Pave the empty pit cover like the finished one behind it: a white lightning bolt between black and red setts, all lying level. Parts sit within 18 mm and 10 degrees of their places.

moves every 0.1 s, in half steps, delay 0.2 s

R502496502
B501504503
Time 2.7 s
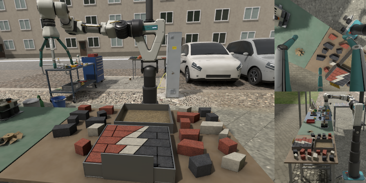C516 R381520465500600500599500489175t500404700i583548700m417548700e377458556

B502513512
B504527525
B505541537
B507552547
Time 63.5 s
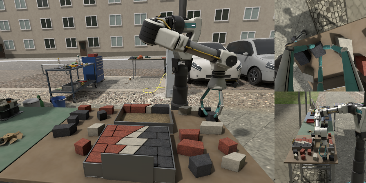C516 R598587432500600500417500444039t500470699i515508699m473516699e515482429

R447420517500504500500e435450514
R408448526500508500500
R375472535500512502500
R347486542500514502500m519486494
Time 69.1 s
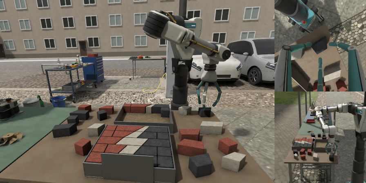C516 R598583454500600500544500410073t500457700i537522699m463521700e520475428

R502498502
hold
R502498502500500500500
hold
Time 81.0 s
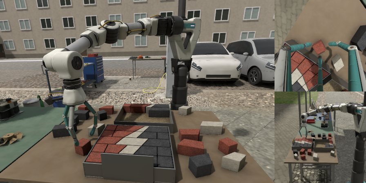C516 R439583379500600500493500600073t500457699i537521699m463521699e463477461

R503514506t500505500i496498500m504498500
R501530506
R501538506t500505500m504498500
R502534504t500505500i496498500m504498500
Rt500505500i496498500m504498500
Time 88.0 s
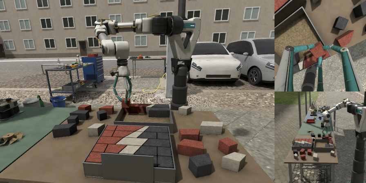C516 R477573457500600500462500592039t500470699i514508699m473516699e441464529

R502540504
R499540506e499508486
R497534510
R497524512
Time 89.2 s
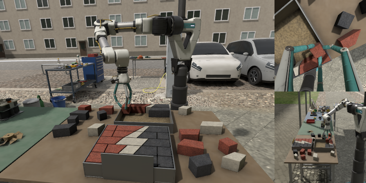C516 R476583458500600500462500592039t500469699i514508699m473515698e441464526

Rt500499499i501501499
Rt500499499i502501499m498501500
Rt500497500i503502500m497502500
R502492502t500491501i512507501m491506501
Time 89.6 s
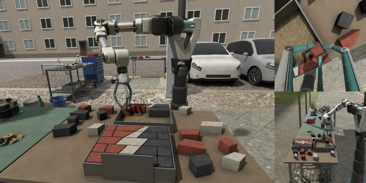C516 R476583458500600500462500592042t500468699i515508698m472515698e440464526

R502484502498498500500t500487501i520512501m485510501
R498474504498490500500t500491501i518511501
R493470507500478500500t500497500i511507500m496503500
R481474512500454500500t500501500m503498500e503492530
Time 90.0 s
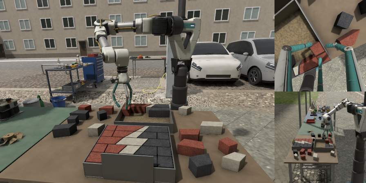C516 R476582459500600500460500592074t500456700i533519700m459524699e441464527

R469482517500432500500m505497500e503488536
R458490520500408500500e504486540
R448494525500392500500e505482536
R444498527500380500500e505480538
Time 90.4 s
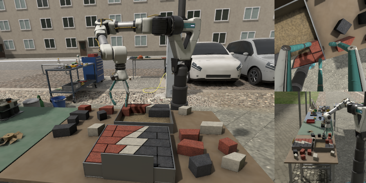C516 R472578461500600500434500575074t500456700i537521699m462522699e441462533

R442498529500376500500e507484536
R442498529500374500500e507486534
R442498529500374502500e507486532
R442500529500374502500e506488528
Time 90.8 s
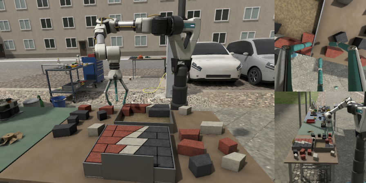C516 R463578465500600500402500519074t500456700i537521699m462522699e442459539

R442506529500376500500e506490522
R446516527500384500500e504494518
R452522524500396500500e501496510
R464520519500420500500e500502504
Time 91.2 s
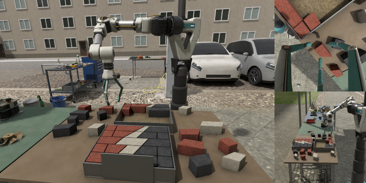C516 R454579469500600500408500461074t500456700i537521699m462522699e443457542

R475516512500444500500e500506498
R489510507500468500500
hold
hold
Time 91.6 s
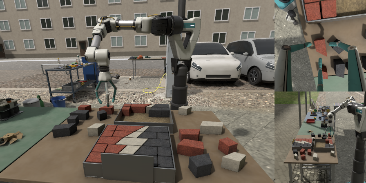C516 R448583472501600500433501426074t500456700i537521699m462522699e443457544

R502498502500498502500
hold
hold
hold
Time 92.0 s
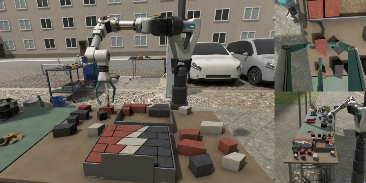C516 R447583472500600500436500423074t500456700i537521699m462522699e443457544

R504516500t500505500i496497500m504497500
R504532498
R504540498t500505500i496497500m504497500
R502536498t500505500i496498500m504498500
R502522500t500505500i495498500m504498500
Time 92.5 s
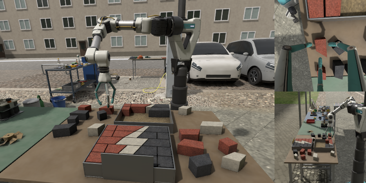C516 R448586472500600500436500423066t500461700i534519700m465520699e443458542

Rt500505500i495498500m504498500
Rt500505500i496498500m504498500
Rt500505500i496497500m504498500
Rt500501500i500499500m504498500
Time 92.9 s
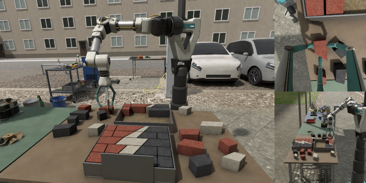C516 R448590472500600500436500423055t500467700i529517700m470517699e442459540

Rt500502500i498499500m501499500
Rt500511497i487492496m512493497
Rt500520494i476486492m522487493
Rt500525492i469482489m529484490
Ri470481489m528486491
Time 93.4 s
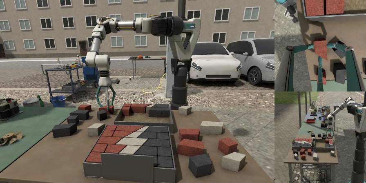C516 R448590472500600500436500423048t500470699i527517699m473514699e442459540

Rt500521494i470479488m527488491
Rm527489491
R504494500i471479489m527490491
R504490500
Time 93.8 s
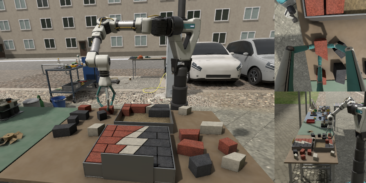C516 R448590472500600500436500423046t500472698i527517699m475512698e442459540

R502480500
R502466502i471479489m526490492e503500516
R502444502e506494528
R504416502e510480543
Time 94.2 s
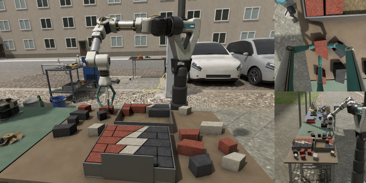C516 R447588472500600500436500423046t500472698i527517699m476513698e443458541

R510404499500510500500m526491492e511476539
R518410496500526500500
R529434491500550500500
R541460484500576500500e499500492
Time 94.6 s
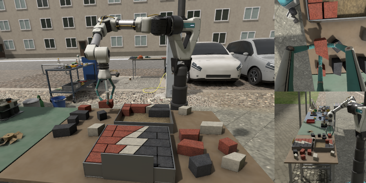C516 R448576472500600500432500426046t500472698i529516700m477514698e444454547

R553478481500596500500e494504482
R560490477500612500500e491514471
R564494476500620500500e491516467
R566496476500624500500e491518463
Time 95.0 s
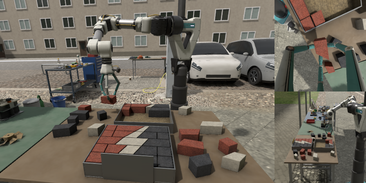C516 R455571469500600500407500464046t500472698i529516700m477515698e444454546

R566496476498624500500e491518467
R566496476498624500500e491518465
R566496476498624498500t501519495i468481488m524490492e492520461
R566496476500624498500e492522457
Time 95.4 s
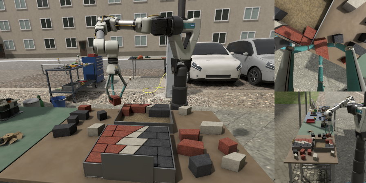C516 R465571465500600500405500530046t500472698i529516700m478515698e443456541

R566494476500626498500e492520459
R566494476500626500500e494522450
R566494476500626500500e494522452
R566496476500624500500e495526448
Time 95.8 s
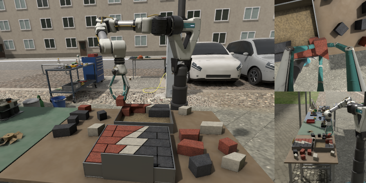C516 R475571461500600500445500583046t500472698i529516700m477515698e441459534

R566496476500626500500t501519495m523490493e495524448
R566498478500626500500e497522444
R564500478500620500500e497520442
R559504481500610500500t501519495i467481488m522490493
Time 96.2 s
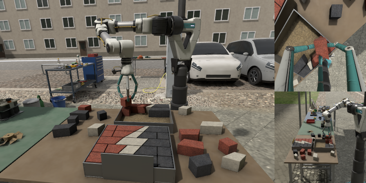C516 R485571457500600500509500600046t500472698i529516700m477515698e440463526

R549504484500592500500t501519496
R537504489500570500500t501519496
R524500494500544500500t501518496m522491493
R514498497500524500500t501518495
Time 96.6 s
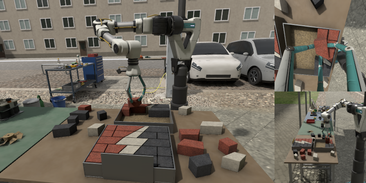C516 R493572454500600500559500581046t500473699i529517700m477515698e441465517

Rt501518495
R504496502t501518495
Rt501518495
Rt501518495
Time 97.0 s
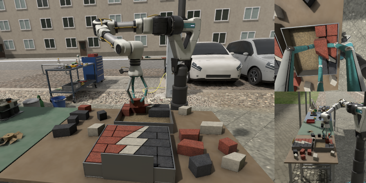C516 R495573453500600500567500574046t500473699i529517700m477515698e441465515

Rt501518495m522492493
Rt501518495
R502496504t501518495
Rt501518495
Rt501518495
Rt501518495
Rt501518495
Rt501518495
Rt501518495
R502496504500502500500t501518495i467480487
R502502502500508500500t501518495m522493493
R504510502500514500500t501518495
R504522502500514500500t501518495
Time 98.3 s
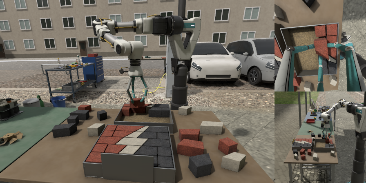C516 R495573454500600500567500574046t500473699i529517700m477515698e441465515

R504532502t501518495
R502536504t501518495
R500536504t501518495
R499530508t501518495
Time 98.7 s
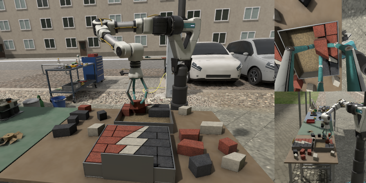C516 R495576454500600500572500569046t500473698i529517700m477515698e441465513

R497522510t501518495
R497512512t501518495
R495504512t501518495
Rt501518495
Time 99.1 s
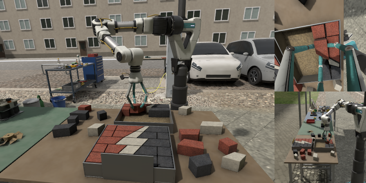C516 R495582454500600500572500569046t500473698i529517700m477515698e441466511

Rt501518495
Rt501518495
Rt501518495
Rt501518495
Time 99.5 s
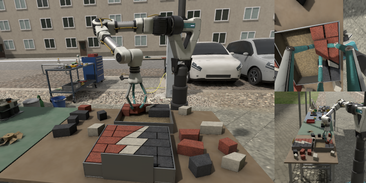C516 R494583456500600500572500569046t500473698i528517699m476515698e441465511

Rt501518495
R502500502t501509498i483489495m512497497
Rt500499500i500500501m500500501
Ri501500500m499500500
Rt500499500i501501500m499501500
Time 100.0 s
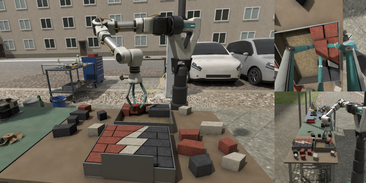C516 R494583456500600500572500569048t500472699i528517699m475515699e441465511

R500496504t500499500i502501500m499502499
R500490504t500498500i503502501e498502518
R506480497498496500500t500493500i508504501m494503500e501504512
R515472487498490500500t500493500i505502500e500504502
